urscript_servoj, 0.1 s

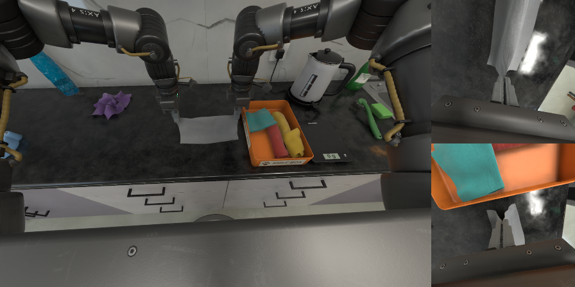R joints 113 11 -117 93 -67 24 -100, 535 -112 103, -5 0 -100, -100 -2 5, 2. L joints 113 14 -117 95 -67 23 81, 532 129 103, -5 0 -100, -100 -2 5, 2. Torso joints 689. Base. Head -3 56. Camera 121 -4 522, 56 -3 -83, -5 -100 0
servoj([1.9704, 0.1971, -2.0381, 1.6254, -1.1746, 0.4196, -1.7495]) # right
rq_move(250) # right
servoj([1.9747, 0.2416, -2.0415, 1.6647, -1.1774, 0.4040, 1.4152]) # left
rq_move(250) # left
set_torso([0.689])
set_base([0.000, 0.000, 0.0000])
set_head([-0.0537, 0.9788])

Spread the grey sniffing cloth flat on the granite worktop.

servoj([2.0017, 0.2087, -2.0093, 1.6577, -1.2040, 0.4836, -1.7238]) # right
rq_move(254) # right
servoj([2.0109, 0.2509, -2.0252, 1.6898, -1.2045, 0.4743, 1.4241]) # left
rq_move(254) # left
set_base([0.000, 0.000, -0.0001])
